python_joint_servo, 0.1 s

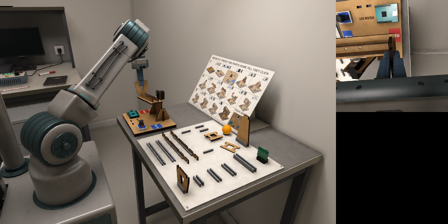R joints -27 55 55 63 -45 92 -104, 450 461 1028, 0 -20 -98, 2 98 -20, 5. Torso joints 526. Base. Camera 123 -554 1370, 38 82 -43, 90 -43 -1
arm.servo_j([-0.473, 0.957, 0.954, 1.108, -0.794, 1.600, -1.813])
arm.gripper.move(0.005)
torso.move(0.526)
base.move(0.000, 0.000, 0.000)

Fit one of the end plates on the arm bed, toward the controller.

arm.servo_j([-0.472, 0.959, 0.952, 1.111, -0.795, 1.596, -1.812])
arm.gripper.move(0.000)
